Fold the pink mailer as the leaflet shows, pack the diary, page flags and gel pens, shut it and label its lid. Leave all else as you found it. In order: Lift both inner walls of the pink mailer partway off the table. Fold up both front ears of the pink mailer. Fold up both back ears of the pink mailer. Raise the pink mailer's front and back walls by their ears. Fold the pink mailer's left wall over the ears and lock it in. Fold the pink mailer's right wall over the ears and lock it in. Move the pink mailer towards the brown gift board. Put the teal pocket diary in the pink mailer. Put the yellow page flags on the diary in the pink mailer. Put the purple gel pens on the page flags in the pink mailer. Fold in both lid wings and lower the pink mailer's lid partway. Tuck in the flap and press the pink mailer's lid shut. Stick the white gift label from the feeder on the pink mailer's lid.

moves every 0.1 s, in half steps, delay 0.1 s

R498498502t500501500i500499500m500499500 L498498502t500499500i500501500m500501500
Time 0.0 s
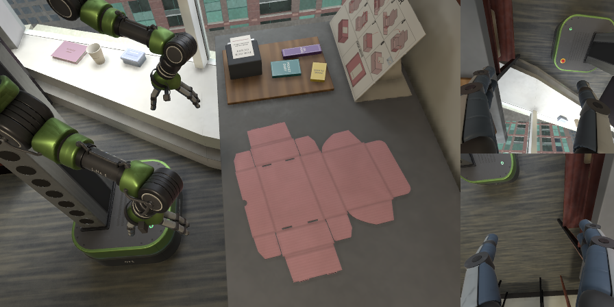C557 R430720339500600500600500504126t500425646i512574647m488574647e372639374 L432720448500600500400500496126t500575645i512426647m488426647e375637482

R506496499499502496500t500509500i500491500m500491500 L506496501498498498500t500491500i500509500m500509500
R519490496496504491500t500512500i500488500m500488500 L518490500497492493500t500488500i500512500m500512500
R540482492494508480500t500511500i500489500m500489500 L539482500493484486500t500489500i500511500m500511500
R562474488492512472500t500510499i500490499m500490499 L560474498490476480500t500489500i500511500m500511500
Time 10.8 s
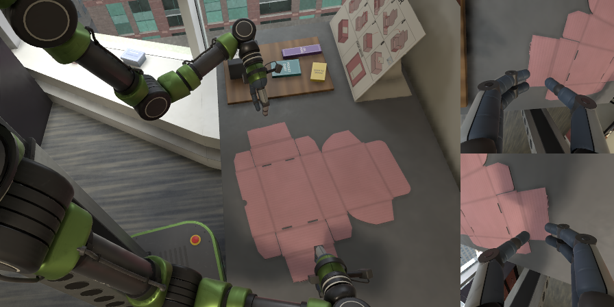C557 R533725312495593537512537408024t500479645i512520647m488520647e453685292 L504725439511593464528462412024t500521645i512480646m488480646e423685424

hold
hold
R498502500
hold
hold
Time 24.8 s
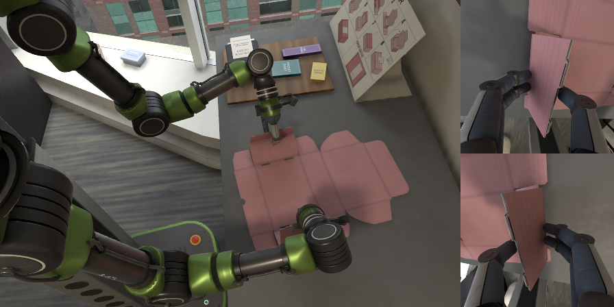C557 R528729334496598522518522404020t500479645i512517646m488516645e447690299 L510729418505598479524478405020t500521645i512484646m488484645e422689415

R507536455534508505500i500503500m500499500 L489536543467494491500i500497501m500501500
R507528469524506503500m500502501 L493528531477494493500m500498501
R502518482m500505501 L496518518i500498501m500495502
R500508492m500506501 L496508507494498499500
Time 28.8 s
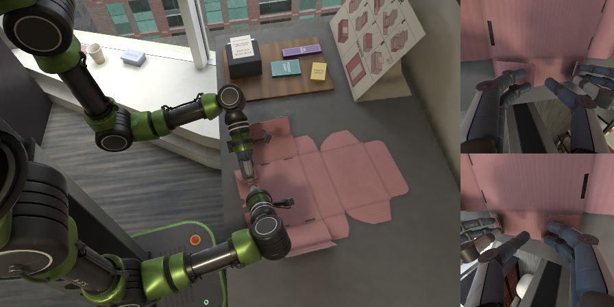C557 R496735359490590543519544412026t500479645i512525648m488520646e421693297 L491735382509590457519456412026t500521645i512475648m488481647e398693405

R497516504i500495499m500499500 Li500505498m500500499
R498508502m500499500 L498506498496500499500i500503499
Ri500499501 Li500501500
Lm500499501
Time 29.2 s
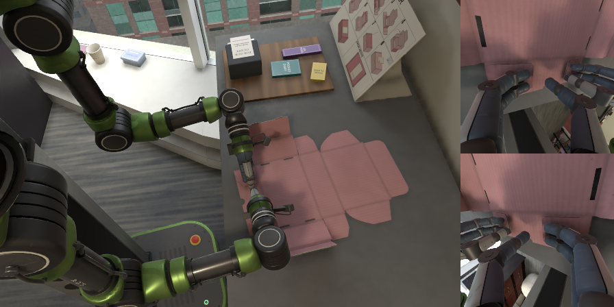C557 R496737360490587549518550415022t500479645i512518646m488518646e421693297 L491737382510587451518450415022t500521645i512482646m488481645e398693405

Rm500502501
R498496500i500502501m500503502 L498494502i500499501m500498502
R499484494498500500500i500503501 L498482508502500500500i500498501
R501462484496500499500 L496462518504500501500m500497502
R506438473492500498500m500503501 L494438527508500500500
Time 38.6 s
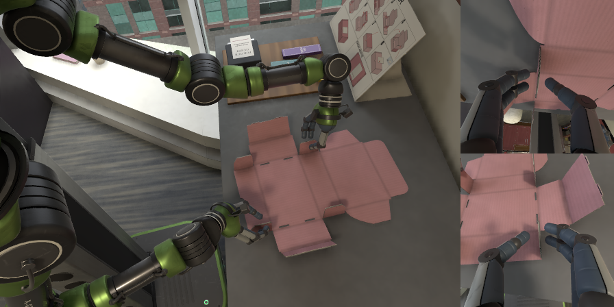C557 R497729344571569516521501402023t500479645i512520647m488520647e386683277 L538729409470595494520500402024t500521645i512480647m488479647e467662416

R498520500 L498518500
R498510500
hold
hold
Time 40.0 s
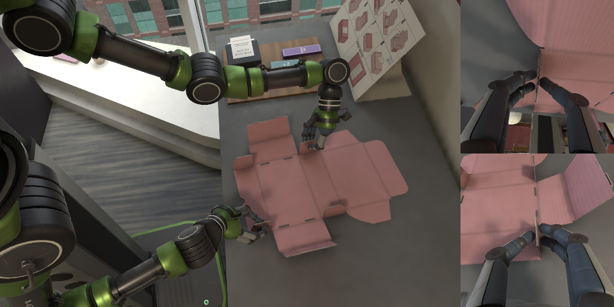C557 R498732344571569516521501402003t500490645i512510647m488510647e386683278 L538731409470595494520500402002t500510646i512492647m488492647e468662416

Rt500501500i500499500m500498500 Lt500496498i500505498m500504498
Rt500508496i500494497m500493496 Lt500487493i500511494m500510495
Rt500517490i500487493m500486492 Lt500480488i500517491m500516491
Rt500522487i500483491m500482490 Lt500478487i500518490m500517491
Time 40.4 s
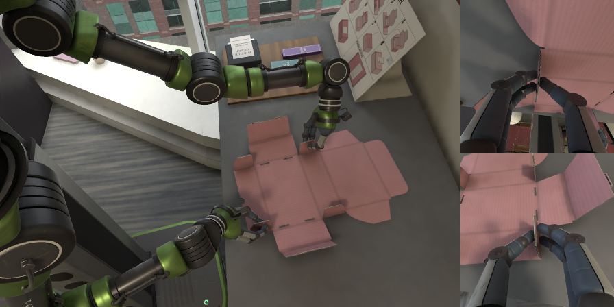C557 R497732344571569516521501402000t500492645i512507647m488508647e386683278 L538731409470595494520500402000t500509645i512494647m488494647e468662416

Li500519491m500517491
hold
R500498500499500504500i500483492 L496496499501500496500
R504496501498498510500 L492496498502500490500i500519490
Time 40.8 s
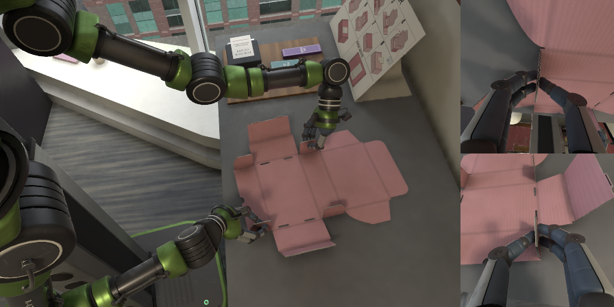C557 R498732344570569515521501402000t500493644i512507646m488507646e386683278 L538731409470595494520500402000t500508645i512494647m488494646e468662416

R508494502496498518500 L486494497504500480500
R514492501495500525500 L480494496506500471500
R518490502493500533500 L475490495506500462500
R522488503492500539500 L471490494507500457500
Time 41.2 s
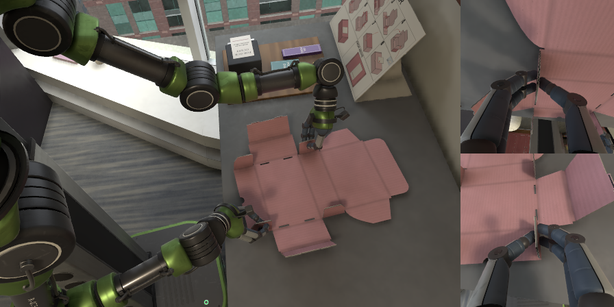C557 R499731345563576514521500402000t500493644i512507646m488507646e391686282 L537731409480598497520501402000t500508645i512494647m488494646e457672414

R526488503491500543500 L467490493508500453500
R525490505491500545500 L467490493510500453500
R527490506490500547500 L465492493510500451500
R527492506490500547500i500485493m500480491 L465494493510500451500
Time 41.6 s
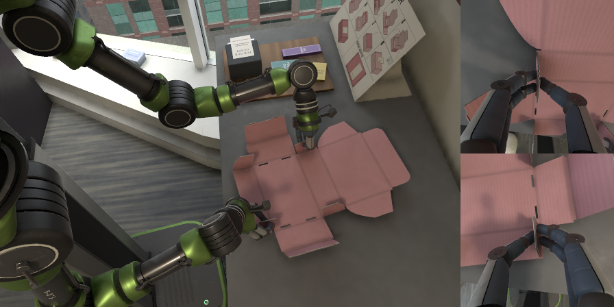C557 R502730345544589510522500402000t500493644i512506646m488509647e404691290 L533729408505600502521501402000t500508645i512493647m488495645e439684411

R527494506490502547500 L465498491508500451500i500521489m500515493
R527496506491502545500 L465500491508500451500
R527500506491500545500 L467502491508500451500
R529504506491500543500m500479489 L467506491510502451500
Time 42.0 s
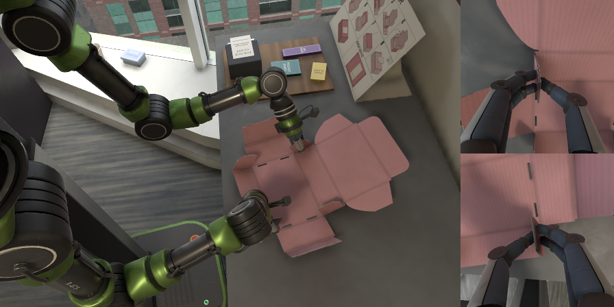C557 R506730346521598505521500402000t500493644i512506645m488509647e421693297 L529729407531595507521500402000t500508645i512493647m488495645e421690408

R529508506494500540500 L467508491511502449500
R527514506493500531500 L469512491511502449500
R523518505495500522500 L469518491510500451500m500514494
R522522505497502514500 L469522493509500455500
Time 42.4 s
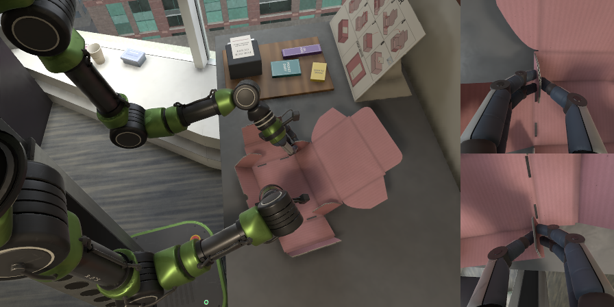C557 R510730347502600501521500402000t500493644i512506645m488509646e434692302 L524729406556582512521501402000t500508645i512493647m488495645e402693406

R522526505 L471526494508500461500
R522530505 L475530495506500471500
R520534504i500484492m500482492 L478534495504500480500
R520538504 L480536496
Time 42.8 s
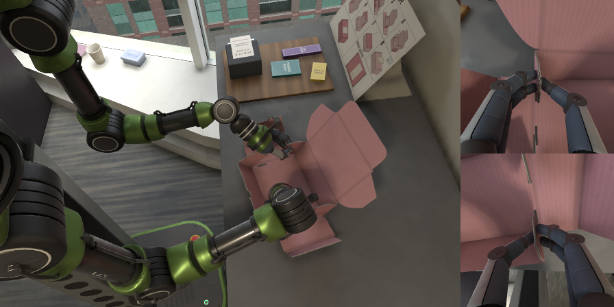C557 R513731347497600500521500402000t500493644i512506646m488508645e439691303 L520731405572568516521501402000t500508645i512493647m488495645e390693404

R518542504 L482540496501502496500
R516542503 L486544497i500519491m500516492
R512542502 L488548498
R508538502 L492546498
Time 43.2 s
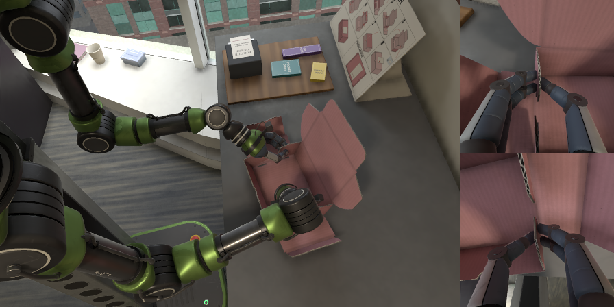C557 R517734348497600500521500402000t500494643i512507646m488509645e442691304 L517733405575564517521500402000t500508644i512494646m488495646e386692404

R502532500 L498540500
hold
hold
hold
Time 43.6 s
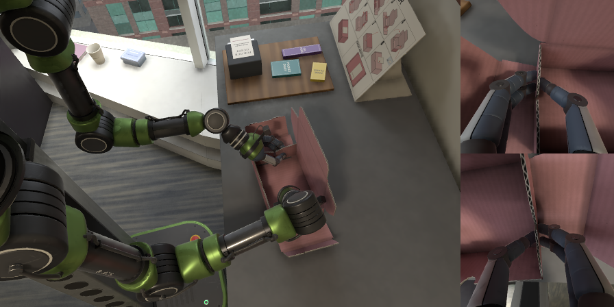C557 R518737348497600500521500402000t500494643i512508647m488508645e442691304 L516736405575564517521501402000t500508644i512494646m488494646e385692404

Rt500514493i500486493m500487495
R496510499t500505498i500495498m500495499
R496508499t500499500i500501500m500501500
R494506499t500498500i500502500m500502500
R492494498500498498500t500497500i500503500m500503500
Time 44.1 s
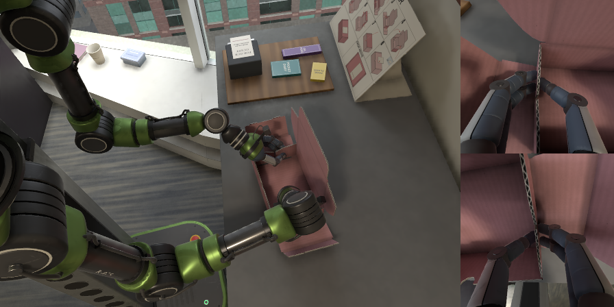C557 R518737348497600500521500402000t500492644i512509647m488510646e442691304 L516736405575564517521501402000t500508644i512494646m488494646e386692404

R490478498t500496500i500504500m500504500
R484456497501496494500t500486501i500514499m500513500
R477436495502496492500t500482502i500517500m500516501
R469422493502496490500i500514500m500513501
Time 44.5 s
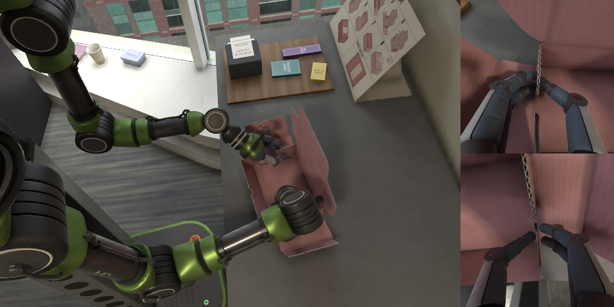C557 R516734348499600500522500402016t500484644i512517647m488517646e439691303 L516736405575564516521501402000t500508644i512494646m488494646e386692404

R465414493504498489500t500491501
R464418495510498490500
R466432495518498493500
R472452498529498498500m500501500
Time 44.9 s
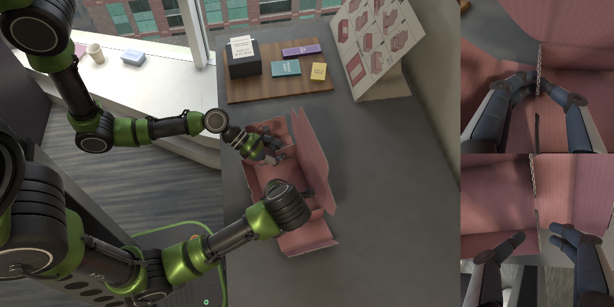C557 R510720347505600504523502403038t500472645i512528647m488527647e434692301 L516736405575564516521501402000t500508644i512494646m488494646e386692404

R475472501538496504500
R479484504546496506500
R481490504547496508500
R483492505549496508500
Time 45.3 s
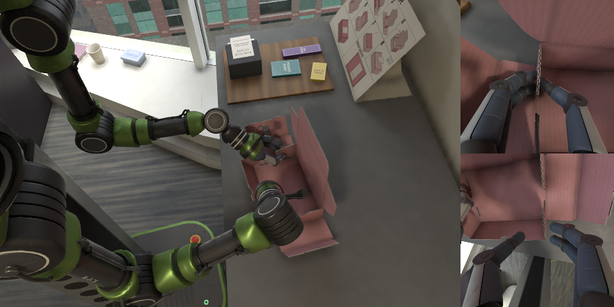C557 R506715347504597524525523406039t500472646i512528647m488528647e429693299 L516736405575564516521501402000t500508644i512494646m488494646e386692404

R483494505549494508500
R483494505549494508500
R483494505550494506500
R483496505550496506500
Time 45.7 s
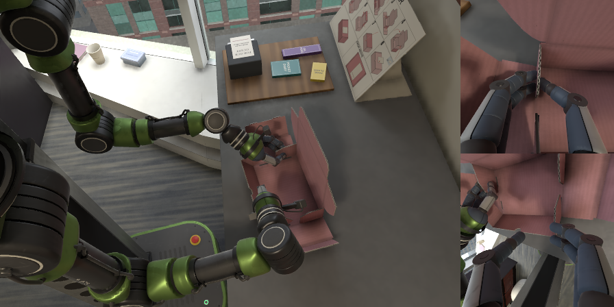C557 R503714349498587549526548416039t500472646i512528647m488528647e425693298 L516736405575564516521501402000t500508644i512494646m488494646e386692404

R484496507548496506500
R485496505545496507500
R487496505542496507500
R491496504530496504500
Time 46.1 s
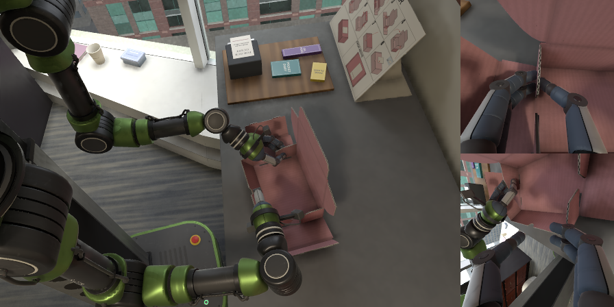C557 R500713350494571570526569433039t500472646i512528647m488528647e423693298 L516736405575564517521501402000t500508644i512494646m488494646e386692404

R495498503
R498500502506500501500
R500500500
hold
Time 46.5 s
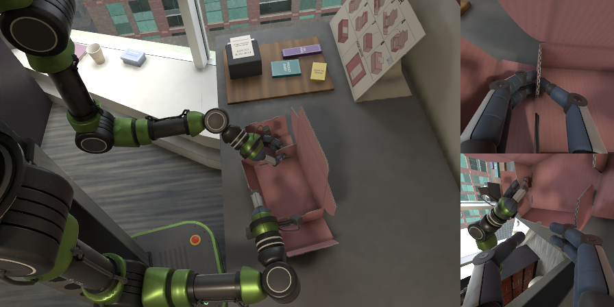C557 R499712350492563577525576440039t500472646i512528647m488528647e422693298 L516736405575564517521501402000t500508644i512494646m488494646e386692404

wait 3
R502502502
R504502503
hold
hold
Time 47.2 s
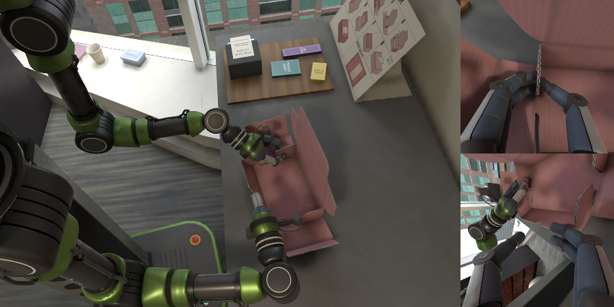C557 R500712351492563577525576440039t500472646i512528647m488528647e423693298 L516736405575564517521501402000t500508644i512494646m488494646e386692404

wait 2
R509508504
R517518508
R525526509
R529530510
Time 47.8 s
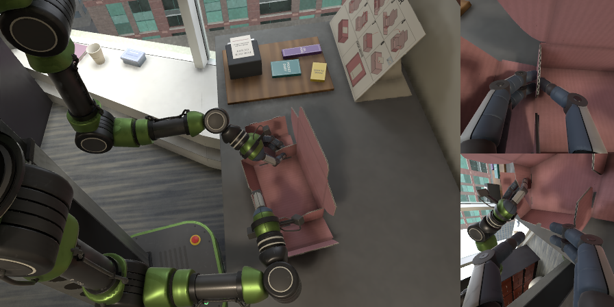C557 R501714351492563577525576440039t500472646i512528647m488528647e425693298 L516736405575564517521501402000t500508644i512494646m488494646e386692404

R530528510
R533524509
R537514510
R543508509
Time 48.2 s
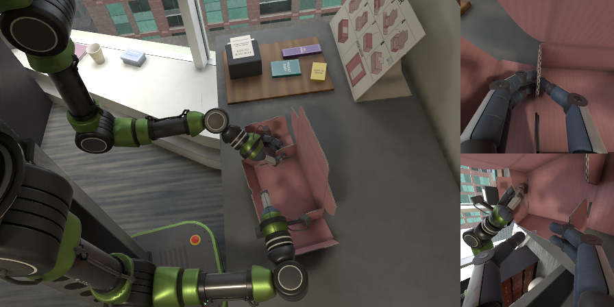C557 R506718353492563577525576440038t500472646i512525646m488528647e430693298 L516736405575564517521501402000t500508644i512494646m488494646e386692404

R547508510
R549508510
R547510512m500503501
R543512511501500496500
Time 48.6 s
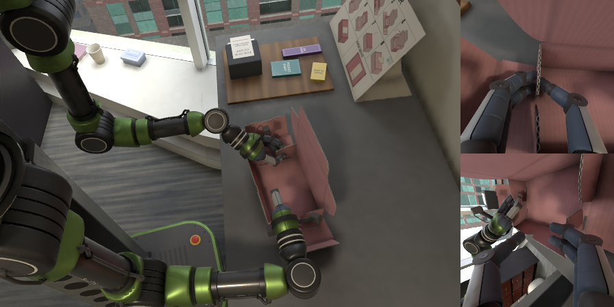C557 R513719354492563577525576440038t500472646i512527647m488525646e437692298 L516736405575564517521501402000t500508644i512494646m488494646e386692404

R537514510502500492500m500504501
R533518509502500490500m500505501
R527518506502500490500
R522520505502500490500m500506501
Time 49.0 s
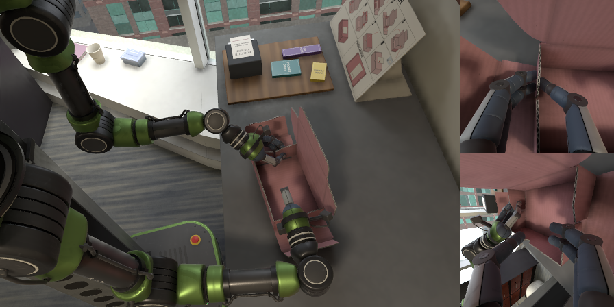C557 R519721356494563577528576441038t500472646i512528647m488525646e442691299 L516736405575564517521501402000t500508644i512494646m488494646e386692404

R512522502
R505522503m500507501
R502518502
Rm500509501
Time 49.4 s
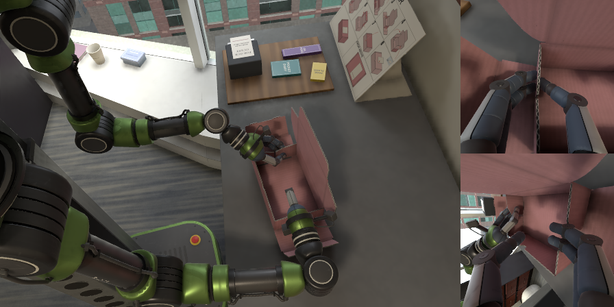C557 R522723356497563578531575441036t500472646i512527647m488523646e444691299 L516736405575564517521501402000t500508644i512494646m488494646e386692404

R498512502502500502500m500512502
Rm500513502
Rm500515502
Ri500503500m500516502
Rm500517502 Lt500489495i500510496m500509496
Ri500504501m500518503 L500514498t500499500i500501500m500501500
Ri500504501m500519503 Lt500502500i500499500m500499500
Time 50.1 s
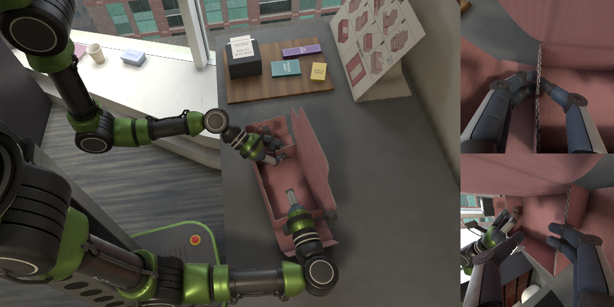C557 R522723356497563578530575441036t500472646i512526646m488522645e444691299 L516737405575564516521501402000t500509644i512492646m488493647e386692404

Ri500504501m500520503 L502512498t500503500i500498500m500497500
Rm500521503 L500500498t500503499i500497499m500497499
Ri500505501m500521502 L498484500t500508500i500491499m500490499
Ri500506501m500521502 L492462498t500517501i500482500m500483500
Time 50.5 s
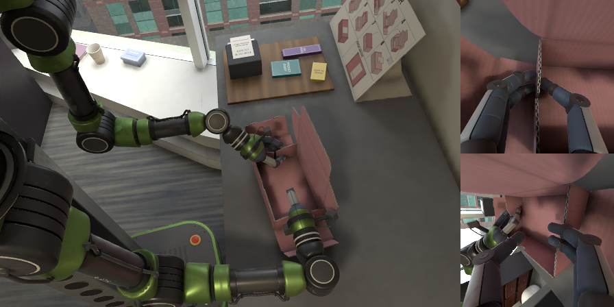C557 R522723356497563578531575441036t500472646i512525646m488525647e444691299 L516737404574565516521501402007t500513644i512489646m488489646e386692404

Ri500507501 L488442498i500483501m500483501
Ri500508501m500520501 L484428501497500504500t500511501
Rm500521501 L481422510492502509500
Ri500508501 L483430525486504518500
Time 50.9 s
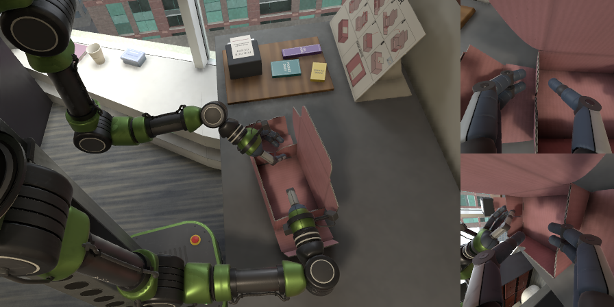C557 R522723357497563578531575441037t500472646i512526646m488526647e444691299 L514727405573567515520499402038t500528645i512473647m488473647e384692404

Ri500508501 L485446542480508526500
Ri500508501m500521501 L489466553475510532500
L491478562472512535500
Ri500508501 L491486563470512537500
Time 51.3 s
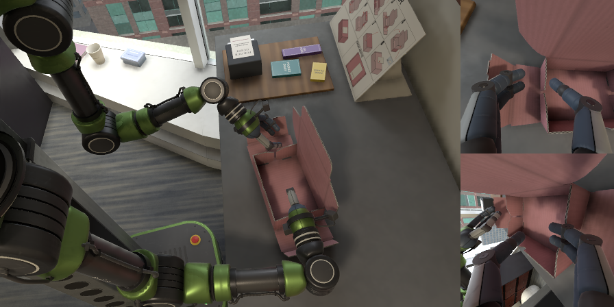C557 R522723357497563578531575441038t500472646i512527647m488527646e444691299 L511720413560580500516488402039t500528645i512472647m488472647e393693404

L491488563469512539500
Ri500509501 L490490565471512539500
L492490568471510539500
L493494572472510537500
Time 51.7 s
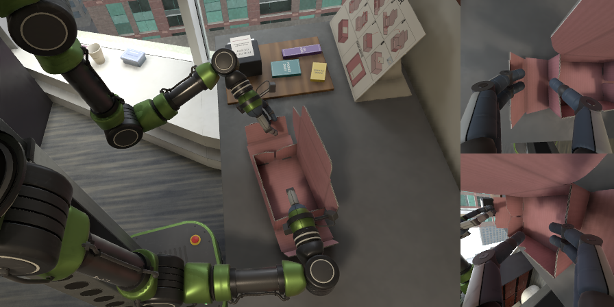C557 R522723357497563578531574441038t500472646i512527647m488527646e444691299 L510719422545588484514476404039t500528645i512472647m488472647e407692410

L493498580470508535500
Rm500521502 L491504590469504532500
Ri500509501 L491514602468500528500
L493530591471498522500
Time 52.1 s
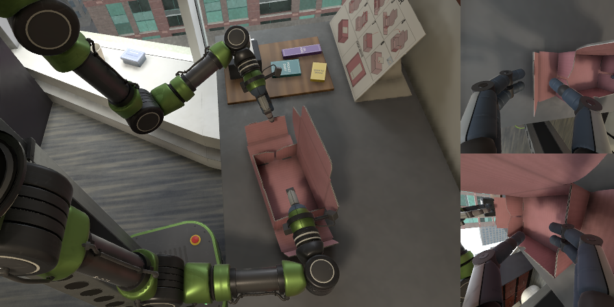C557 R522723357497563578531574441039t500472646i512527647m488528647e444691299 L508720437526590465517460410039t500528645i512472647m488472647e420689420

Ri500509501 L495548562476500517500
Rm500521501 L498556528481502512500
L500556508486502507500
L500542500491502504500
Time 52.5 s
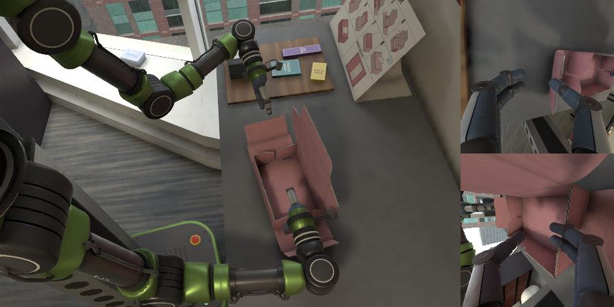C557 R522723357497563577531574441039t500472646i512528647m488528647e444691299 L507727443520587456519452414039t500528645i512472647m488472647e426686428

L500526498
Rm500520501
hold
hold
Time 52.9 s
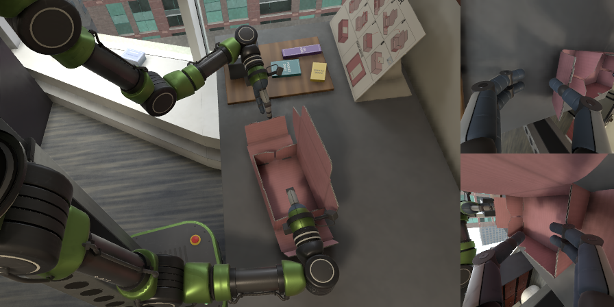C557 R522723357497563577531574441039t500472646i512528647m488528647e444691299 L507731443519587454519450415039t500528645i512472647m488472647e427686429

hold
hold
hold
L501500496
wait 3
L503500486494502499500
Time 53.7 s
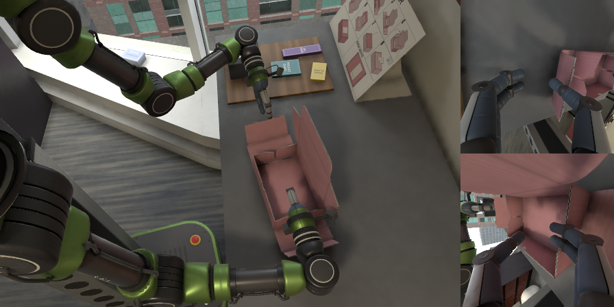C557 R522723357497563577531574441039t500472646i512528647m488528647e444691299 L507731442519587454519450415039t500528645i512472647m488472647e427686428

L506500473488502499500
L507502457482504498500
L509502449478504497500
L510506443476504497500
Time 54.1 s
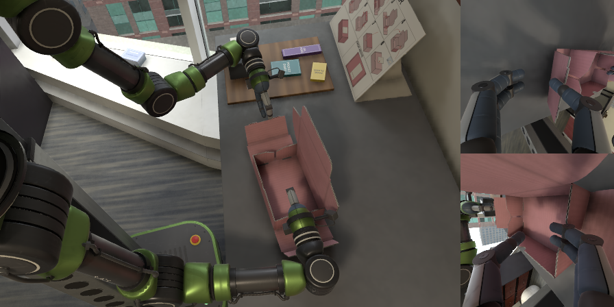C557 R522723357497563577531574441039t500472646i512528647m488528647e444691299 L509731437519582447518444419039t500528645i512472647m488472647e427686428

L510510443476504497500
Rm500519501 L510516443477504495500
L511520445477504495500
L511520445478502495500t500501501
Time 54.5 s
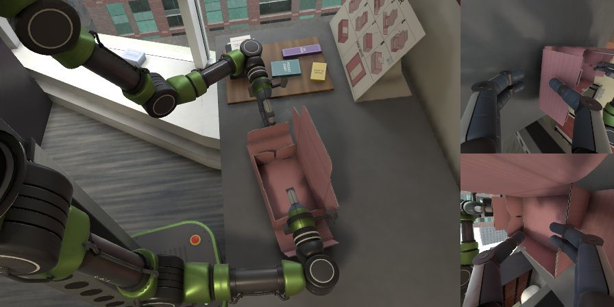C557 R522723357497563577531574441039t500472646i512528647m488528647e444691299 L510733428519574436514433427038t500528645i512472647m488472647e429685427

L511514449481502494500t500502501
L507496455486500491500
L504480460490500488500
L503466464499500484500
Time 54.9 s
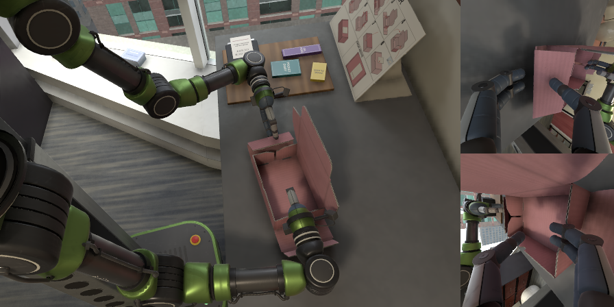C557 R522723357497563577531574441039t500472646i512528647m488528647e444691299 L512732420523566429510426434039t500529646i512472647m488472647e429686426

L501460465506500481500
L502462464510500480500
L500464459513498478500t500501500
Ri500508502 L503470456515498479500i500502500
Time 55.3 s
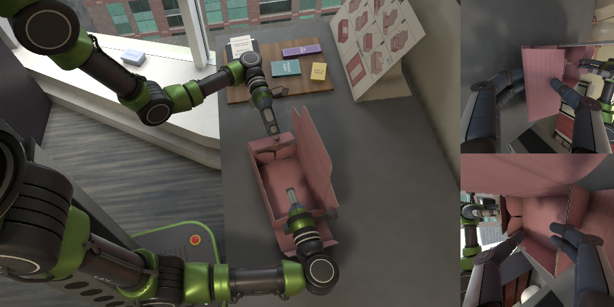C557 R522723357497563577531574441039t500472646i512528647m488528647e444691299 L513727415530567432503428430041t500530646i512470647m488472647e423688421

L502476451517498479500
L505486448517498479500
Ri500508501 L507496448517496477500i500503499
L510504453523492478500t500499499
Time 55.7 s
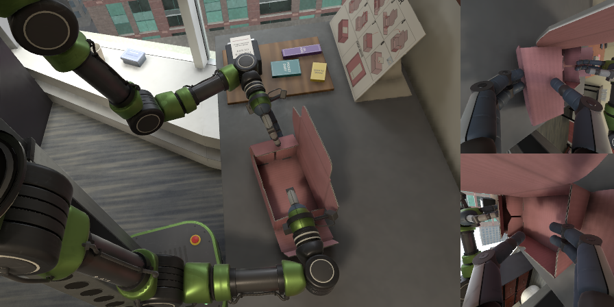C557 R522723357497563578531574441039t500472646i512528647m488528647e444691299 L514724407540569440495436423042t500531646i512472646m488472647e417691415

L514510460529488479500
L520510474535486481500t500498499i500502500
Ri500508500 L524512483539484482500t500498500
L524512491541480482500m500500499
